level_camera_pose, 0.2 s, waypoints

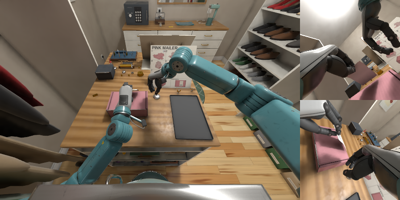R 23 378 378, -3 99 -11, -65 7 75, 14, tips 15 32 124, 21 61 125, 4 61 126. L -100 351 359, -5 53 84, 1 85 -53, 0, tips 15 -41 123, 21 -52 124, 4 -53 125. Base. Head 0 50. Camera 517, 0 77 64, 100 0 0
R506594345497599489435507575014t500500500i500500500m500500500 L475588340495553584501585447000t500500500i500500500m500500500 B500500500 E500500

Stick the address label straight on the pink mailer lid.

R499596347501600490427507568014 L475593338494553584501585447000t501493498i500506498m500503499
